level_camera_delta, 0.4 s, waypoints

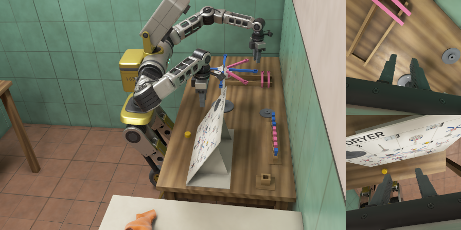R 65 848 1294, 0 100 0, -18 0 -98, 46. L 407 951 1845, 1 100 1, 24 0 -97, 28. Base. Camera 1165, -5 58 82, 100 8 0

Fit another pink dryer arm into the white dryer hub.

R500500500500500500500 L530580521499412501500 B500500500
